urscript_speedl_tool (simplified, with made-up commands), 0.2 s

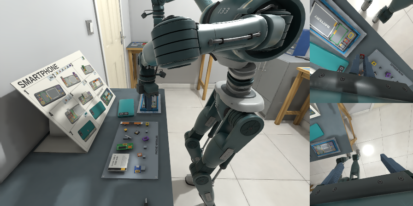R 19 149 1005, 0 100 0, 3 0 100, 110. L -30 367 598, 0 100 0, 46 0 -89, 12. Base. Camera 1280, 0 50 86, 100 0 0

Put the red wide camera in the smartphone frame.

right: speedl(in_tool([0.000, 0.000, 0.000, 0.00, 0.00, 0.00]), a=5)
right: rq_move(0)
left: speedl(in_tool([0.067, -0.146, 0.002, 0.04, -0.01, 1.28]), a=5)
left: rq_move(233)
set_base([0.000, 0.000, 0.00])
